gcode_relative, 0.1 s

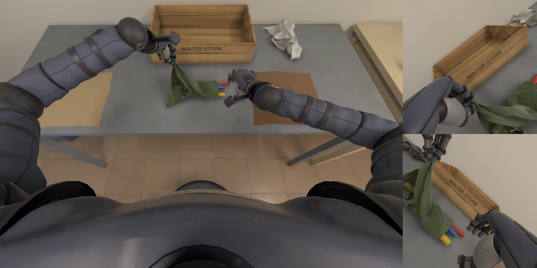R 535 -128 93, 34 8 -94, 91 23 35, 50, tips 15 14 124, 21 79 125, 4 79 125, -13 80 122, -28 82 109. L 615 116 152, 6 -14 -99, -98 16 -8, 0, tips 16 -49 120, 21 -58 126, 4 -50 123, -12 -52 122, -28 -53 110. Base. Head 0 66. Camera 110 0 596, 41 0 -91, 0 -100 0

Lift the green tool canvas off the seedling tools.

T1 G91 G1 X0.0 Y0.0 Z0.0 A0.0 B0.0 C0.0 S50.1
T2 G91 G1 X4.3 Y-0.3 Z-1.3 A0.4 B-0.3 C0.0 S0.0
